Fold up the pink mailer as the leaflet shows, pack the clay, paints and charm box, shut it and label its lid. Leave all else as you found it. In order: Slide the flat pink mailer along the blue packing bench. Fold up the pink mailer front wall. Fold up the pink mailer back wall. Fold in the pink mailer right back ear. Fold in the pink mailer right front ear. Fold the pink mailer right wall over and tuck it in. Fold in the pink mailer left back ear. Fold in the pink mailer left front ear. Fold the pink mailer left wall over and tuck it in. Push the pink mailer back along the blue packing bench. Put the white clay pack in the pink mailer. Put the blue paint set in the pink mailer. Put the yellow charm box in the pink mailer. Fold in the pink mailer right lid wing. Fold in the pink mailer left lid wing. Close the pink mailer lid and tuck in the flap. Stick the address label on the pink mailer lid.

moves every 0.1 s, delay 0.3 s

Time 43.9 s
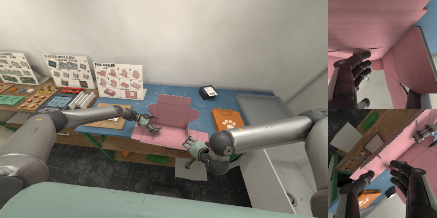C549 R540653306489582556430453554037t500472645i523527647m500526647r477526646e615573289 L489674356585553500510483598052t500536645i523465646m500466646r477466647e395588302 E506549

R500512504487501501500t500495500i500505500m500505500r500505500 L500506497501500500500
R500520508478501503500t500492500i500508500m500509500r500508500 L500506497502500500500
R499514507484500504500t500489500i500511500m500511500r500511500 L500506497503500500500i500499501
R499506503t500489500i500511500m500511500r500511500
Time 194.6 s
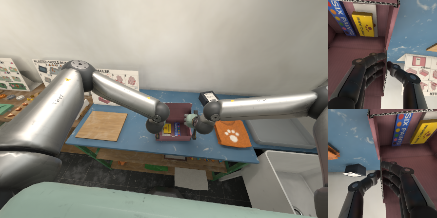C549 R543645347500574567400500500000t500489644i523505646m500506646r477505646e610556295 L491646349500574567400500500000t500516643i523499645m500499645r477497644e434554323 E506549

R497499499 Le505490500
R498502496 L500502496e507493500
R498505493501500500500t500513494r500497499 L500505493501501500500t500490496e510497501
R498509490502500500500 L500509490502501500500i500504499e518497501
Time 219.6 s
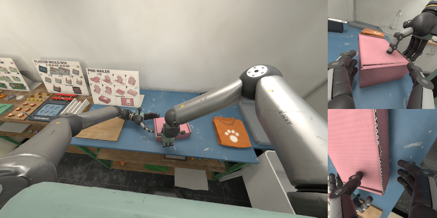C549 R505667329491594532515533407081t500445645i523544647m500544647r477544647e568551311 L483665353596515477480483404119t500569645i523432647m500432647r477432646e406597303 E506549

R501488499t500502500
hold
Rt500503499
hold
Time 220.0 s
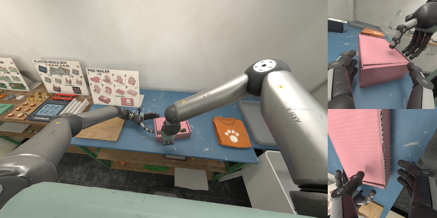C549 R505661329491594532515533407079t500447646i523544647m500544647r477544647e570547310 L483665353596515477480483404119t500569645i523432647m500432647r477432646e406597303 E506549

Rt500503500
Rt500503500
R504490499501503501500t500504500i500497500m500497500r500497500 L494496500t500496500i500503500m500503500r500504500
R510474501501507504500t500507500i500493500m500493500r500493500e517482495 L482493504t500493500i500506500m500506500r500508500
R521467506501515509500t500510500i500490500m500490500r500490500e534481491 L475489506504501502500t500490500i500509500m500509500r500510500
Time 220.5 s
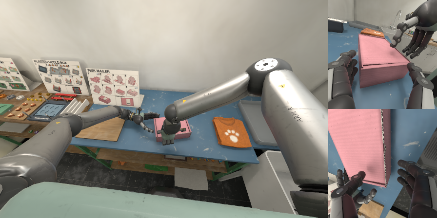C549 R505660329491595531515532407076t500450645i523544647m500544647r477544647e570546310 L483665353596515477480483404119t500569645i523432647m500432647r477432646e406597303 E506549

R534472510502525515500t500512500i500488500m500488500r500488500e553491486 L475486503511503505500t500490500i500510500m500510500r500511500
R546479512503533519500t500512500i500488500m500488500r500488500e565501480 L479483499521505508500i500510499m500511499r500511500
R554482514504539522500t500512500i500495500m500495500r500495500e571507472 L482483494531508512500t500494499i500511499m500511499r500512500
R556482515504541524500t500505500i500495500m500495500r500495500e570511465 L483481491539510515500t500495500i500511500m500511500r500512500
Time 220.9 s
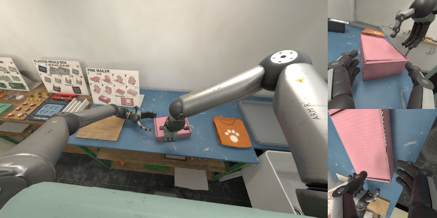C549 R510651330489593534501534406065t500456645i523538647m500539647r477539647e578540308 L477663354596517477479484403108t500563645i523438647m500438647r477439647e403593303 E506549

R554483514504540524500t500505500m500497500r500497500e563510460 L484480489541510517500t500494499i500511500m500511500r500512500
R554483515504541524500t500503499 L485481488542512517500t500493500i500511500m500511500r500512500
R554484516504541524500t500513497i500493499m500493499r500493499 L488482489542516516500t500491500i500512500m500512500r500512500e479456485
R553488519503538525500t500503500i500499500m500499500r500499500 L492484491539520516500t500491500i500512500m500512500r500512500e486469488
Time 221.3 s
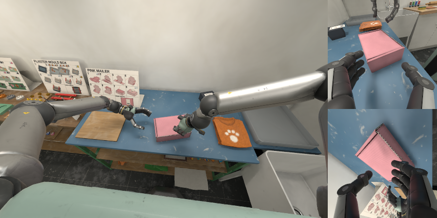C549 R530643337483587547442530424043t500468645i523529647m500529647r477529647e607542296 L468656353588542480469522408087t500555645i523450646m500451646r477452646e389575301 E506549

R555493525502535528500t500506499i500496499m500497499r500497499 L496485494537523516500t500490500i500512500m500512500r500511500e492477491
R555499530501532531500t500497501i500502500m500502500r500502500 L500488496533526515500t500490500i500510500m500510500r500505500e497485497
R555504534501529534500 L503490498530529515500t500490500i500505500m500505500r500505500e504487504
R555507536502527536500 L505492498526531516500t500490500i500504500m500504500e511486511
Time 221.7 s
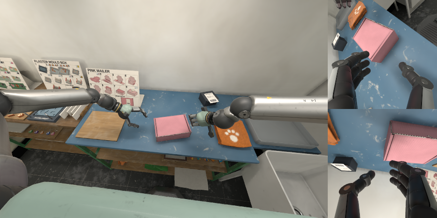C549 R553637345485578561404503474031t500475644i523524646m500524646r477524646e629547277 L462649350572570498441558444067t500548645i523463647m500464646r477466647e378556294 E506549

R554507536503526536500 L508491500524532516500t500489500m500502500e517482516
R553508535503526536500 L510493501522534517500t500496499i500503500m500503500r500502500
R551507535503525535500 L511494501521536518500t500486496i500509498m500508498r500508498e526484522
R551508536502526535500 L513494501520538519500t500498500i500500501m500500501r500500501e529485523
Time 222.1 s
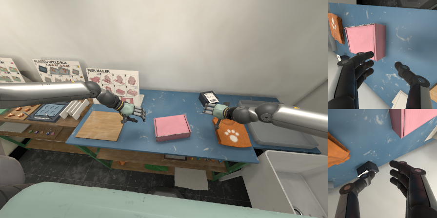C549 R577638359479568570412455518035t500473645i523525646m500525646r477525646e640556259 L462645350555584506416555502047t500537645i523472647m500472646r477473647e378550294 E506549

R550508536502526536500 L513494502519538519500t500497500i500501500m500501500r500501500e531482522
R538506528502520528500 L513495502520539519500i500496501m500496501r500496501e532482520
R517503513502510514500 L513495501521539520500t500500501e530489518
L510495499516530515500
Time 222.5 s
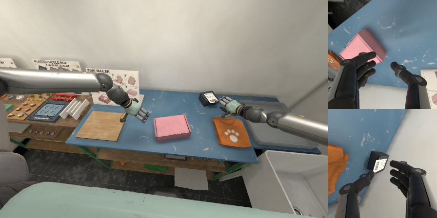C549 R600641375477554581459419542035t500472645i523526646m500526646r477526646e641563255 L467643350535593511423522560032t500527643i523478646m500478646r477477646e387542302 E506549

L504497499507514507500
hold
hold
hold
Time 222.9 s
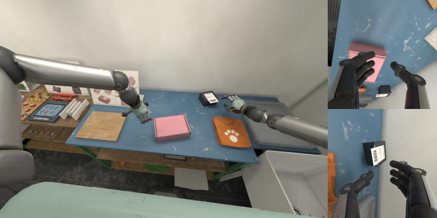C549 R611643382480547586490411545036t500472645i523526646m500526646r477526646e639568257 L472641351518596523465485592036t500528645i523474647m500474647r477474647e398537309 E506549

hold
hold
R498499499 L500499498
hold
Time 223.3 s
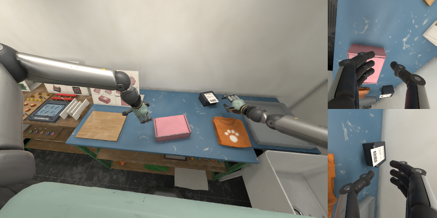C549 R610643382480546586490411545036t500472645i523526646m500526646r477526646e639568257 L473641352517596523467483593037t500528645i523474647m500474647r477474647e400536309 E506549

hold
hold
R496512506504500501500t500503500i500497500m500497500r500497500
R494526514508500502500t500503499i500499500m500499500r500499500
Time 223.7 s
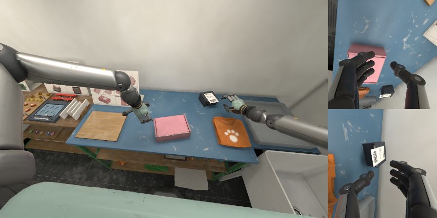C549 R610643383480546586490411545036t500472645i523526646m500526646r477526646e639568258 L473641351517596523467483593037t500528645i523474647m500474647r477474647e400536309 E506549

R494532517509500502500t500514496i500493499m500493499r500493499
R494531517510500502500t500502500i500498500m500498500r500498500
R494531515511500502500t500507498i500496499m500496499r500496499
R494529513510500502500t500496502i500501501m500501501r500501501e468540521
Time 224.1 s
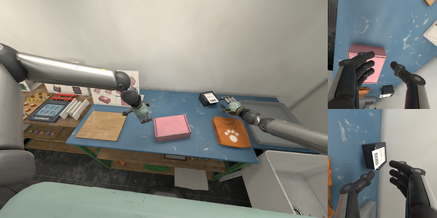C549 R609651387479540589491408539032t500474644i523524646m500524646r477524646e636573262 L473641352517596523467483593037t500528645i523474647m500474647r477474647e400536310 E506549

R495518507506500502500
hold
hold
R499498499
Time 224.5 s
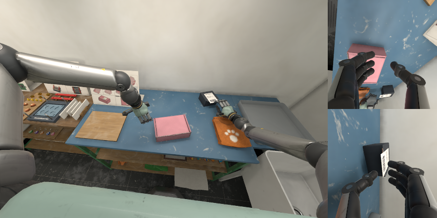C549 R606663394477527594494404526025t500479643i523522646m500522646r477522646e625589271 L473641351517596523467483593037t500528645i523474647m500474647r477474647e399536309 E506549

R499499501t500501500i500498500m500498500r500498500
R497500508t500502499i500498499m500498499r500498499
R495500514t500510497i500494498m500494498r500494498
R495500517t500500501i500499500m500499500r500499500
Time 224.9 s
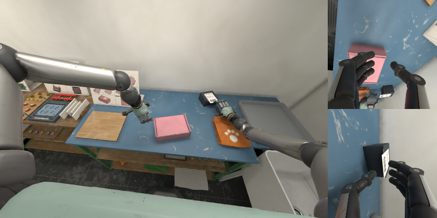C549 R606663394477526594494403525028t500476645i523523647m500523647r477523647e623591272 L473641351517596523467483593037t500528645i523474647m500474647r477474647e399536309 E506549

R495501517t500506498i500497499m500497499r500497499
R497500509t500497502i500501501m500501501r500501501
Rt500498501
R500498499 L500499499
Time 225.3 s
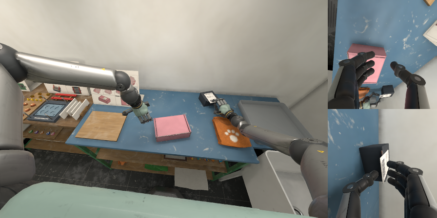C549 R605664400477526594494403525021t500481644i523519646m500519646r477519646e619594275 L473641351517596523467483593037t500528645i523474647m500474647r477474647e400536309 E506549

hold
R499499499
Rt500502500i500498500m500498500r500498500
Rt500505500i500495500m500495500r500495500
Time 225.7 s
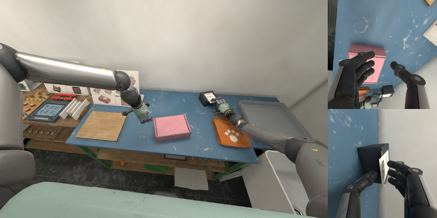C549 R604664402477526594494403525023t500479645i523520647m500520647r477520647e616595277 L473641351517596523467483593037t500528645i523474647m500474647r477474647e400536309 E506549

hold
Rt500505500i500495500m500495500r500495500
Rt500505500i500495500m500495500r500495500
Rt500505500i500495500m500495500r500495500
Rt500505500i500495500m500495500r500495500
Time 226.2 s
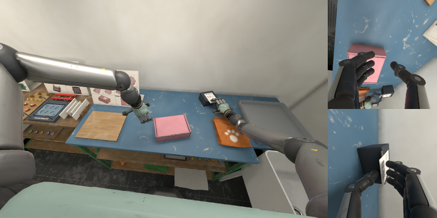C549 R604664402477526594494403525016t500483645i523516647m500516647r477516647e616595277 L473641351517596523467483593037t500528645i523474647m500474647r477474647e400536309 E506549

Rt500505500i500495500m500495500r500495500
Rt500505500i500495500m500495500r500495500
Rt500505500i500495500m500495500r500495500
Rt500503500i500498500m500498500r500498500
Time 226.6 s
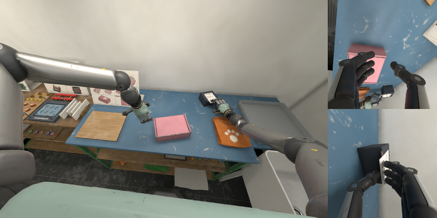C549 R604664402477526594494403525005t500488645i523511647m500511647r477511647e616595277 L473641351517596523467483593037t500528645i523474647m500474647r477474647e400536309 E506549

Rt500503498i500499499m500499499r500499499
Rt500505497i500498498m500498498r500498498
hold
Rt500505498i500496499m500496499r500496499
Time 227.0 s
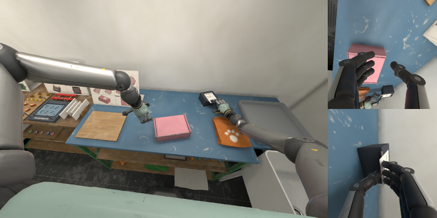C549 R604664402477526594494403525000t500491645i523507647m500507647r477508647e616595277 L473641351517596523467483593037t500528645i523474647m500474647r477474647e400536309 E506549

hold
hold
hold
R500499498
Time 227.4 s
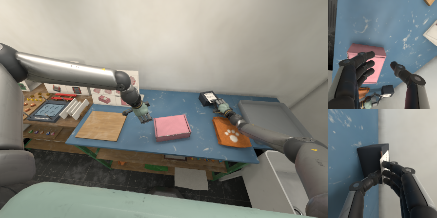C549 R604664402477526594494403525000t500492644i523507646m500508646r477508646e616595277 L473641351517596523467483593037t500528645i523474647m500474647r477474647e400536309 E506549

hold
hold
R501489491
R503480484
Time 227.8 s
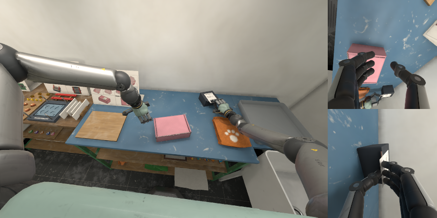C549 R605664402477526594494403525000t500491645i523507647m500507647r477507647e616595277 L473641351517596523467483593037t500528645i523474647m500474647r477474647e400536309 E506549

R506474475499499499500t500507497
R506468473t500505498e528470482
R502466472499500500500
R495468472498500500500m500496499
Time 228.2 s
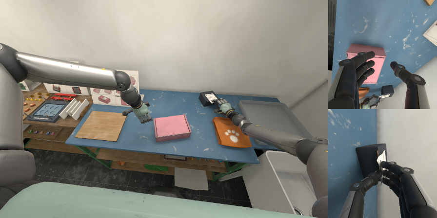C549 R605660397478526594494404526000t500492645i523504646m500507647r477505646e622591273 L473641351517596523467483593037t500528645i523474647m500474647r477474647e400536309 E506549

R481475472498500499500
R467482473498500499500
R452488473
R444493474499501500500e499501502
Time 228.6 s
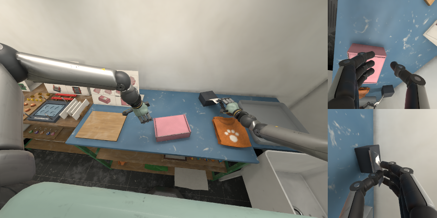C549 R605646386478528593494404528000t500493644i523504646m500507647r477504646e634578264 L473641352517596523467483593037t500528645i523474647m500474647r477474647e400536310 E506549

R439496474e495505508
R440495475500501500500e492509512
R441495475499502500500e489512515
R442496475e486515518
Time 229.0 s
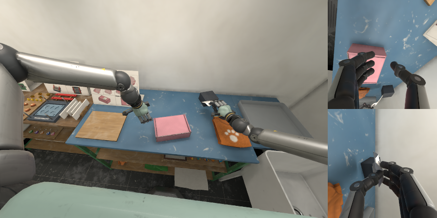C549 R584643375479531593494405530000t500493644i523504646m500507647r477504646e637575259 L473641352517596523467483593037t500528645i523474647m500474647r477474647e400536310 E506549

R441495475499501500500m500495498r500499500e482518521
R440496474499501500500e476524524
R441495474499502500500e470528526
R441496474e462531529
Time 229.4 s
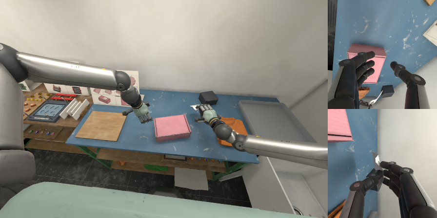C549 R559641364481532593494405532000t500493644i523504646m500507647r477504646e633580264 L473641352517596523467483593037t500528645i523474647m500474647r477474647e400536310 E506549

R440496474499502500500e452536530
R445497476e447536526
R466498484
R488499493
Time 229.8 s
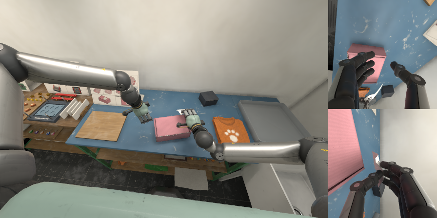C549 R533639353483534593494406533000t500493644i523504646m500507647r477503646e621591275 L473641352517596523467483593037t500528645i523474647m500474647r477474647e400536310 E506549

hold
hold
hold
hold
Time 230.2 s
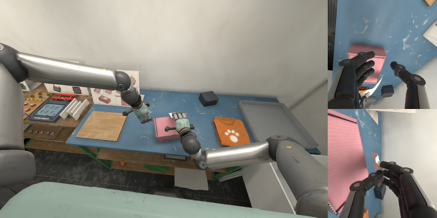C549 R522639348484534593494406534000t500493644i523504646m500507647r477503646e607601282 L473641352517596523467483593037t500528645i523474647m500474647r477474647e401536310 E506549

R499510494498500499500 L517500509501502504500
R499520490496500499500 L535501518502504508500
R502520489496500499500 L545502522502504510500
R504515490495500499500 L544502522502504509500
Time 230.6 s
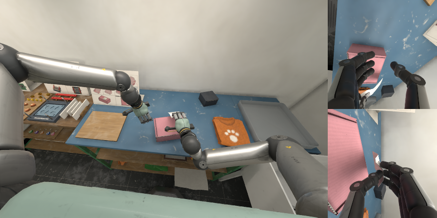C549 R522639348484534593495406534000t500493644i523504646m500507647r477503646e606601282 L473641352517596523467483593037t500528645i523474647m500474647r477474647e400537310 E506549

R502513488493500499500e504498499 L543502522502504509500
R500513487492500499500e506496499 L540503520502504509500
R499513489491500499500 L538506517502504508500
R500514490491500499500 L537510513502503506500e558512501
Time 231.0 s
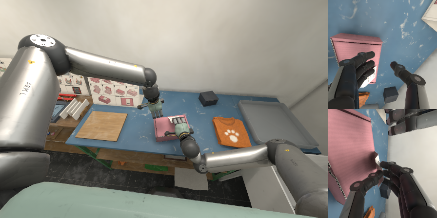C549 R522648344485542590493409541000t500493644i523504646m500507647r477503646e606604280 L491642362505597525476477594037t500528645i523474647m500474647r477474647e424536319 E506549

R500513492491500498500 L535521505502502504500e550519499
R500511493491499498500 L531528499e539525498
R500506496494500499500t500503499m500494497 L518527496e524524499
L505520498e511515499
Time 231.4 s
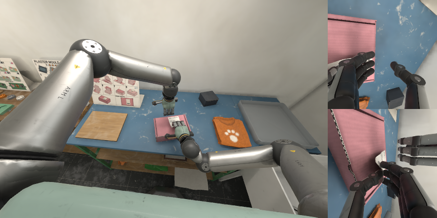C549 R522655340486553584492415552000t500493644i523504646m500507647r477503646e609603278 L508646369496596526484473595037t500528645i523474647m500474647r477474647e450539321 E506549

R498499498e502500499 L498514498e504510500
L498510498
L499505499
L499505498
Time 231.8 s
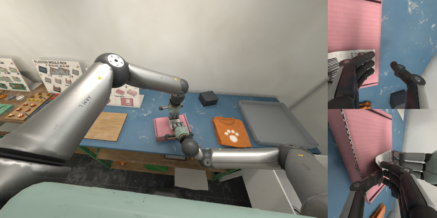C549 R522657339487559580491419558000t500493645i523504646m500507647r477504646e611603275 L515657368495596527484472595037t500528645i523474647m500474647r477474647e461547321 E506549

hold
L498504500i500498501r500498501
Li500497501m500497501r500497501
hold
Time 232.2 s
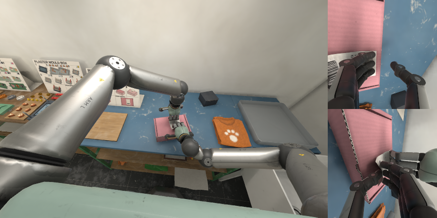C549 R522657339487559580491419558000t500492645i523504646m500507647r477504646e612603276 L515659369496596527484472595035t500528645i523476646m500475646r477476646e462550321 E506549

Li500496501r500496501
Lm500496501
Li500496501r500496502
R498500499 Li500496501r500496502
Li500496501m500496502r500496502
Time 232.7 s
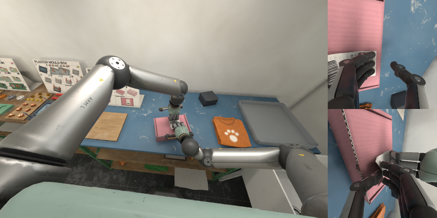C549 R522657339487559580491419558000t500492645i523504646m500507647r477504646e612603276 L515659369496596527484473595036t500528645i523475646m500475646r477475646e462550321 E506549

hold
Li500495501r500495502
hold
R498498500t500502499m500497499
